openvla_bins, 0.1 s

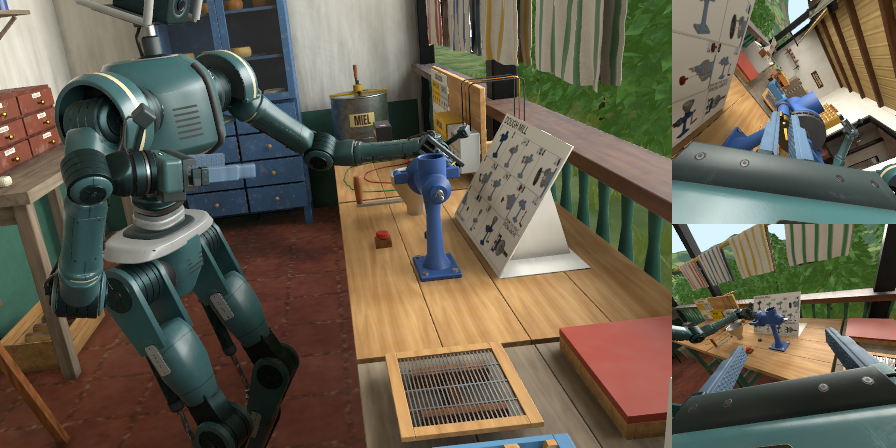R -161 -90 935, 85 -13 51, 53 22 -82, 110. L 257 -134 1397, 3 33 -94, -80 -56 -22, 13. Base. Camera 560, -11 -94 -33

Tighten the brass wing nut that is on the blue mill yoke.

128 128 128 128 128 128 255 128 128 128 129 139 91 15 128 128 128
